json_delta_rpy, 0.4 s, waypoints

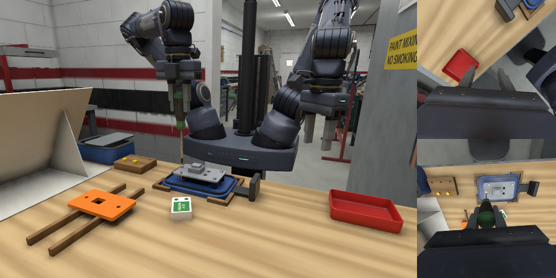R 429 -58 1103, 0 1 -100, -4 100 1, 29. L 367 291 1033, 0 0 -100, -77 -64 0, 52. Base. Camera 982 274 1198, -88 -39 -28, -41 91 1

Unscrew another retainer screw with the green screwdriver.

{"right": {"position": {"x": -5.6, "y": 18.6, "z": 15.2}, "rotation": {"roll": -0.2, "pitch": -0.3, "yaw": -45.1}, "grip": 0.00}, "left": {"position": {"x": -0.7, "y": 0.3, "z": 0.3}, "rotation": {"roll": 0.0, "pitch": -0.1, "yaw": 0.0}}, "base": {"forward": -0.1, "left": 0.0, "turn_left": 0.0}}
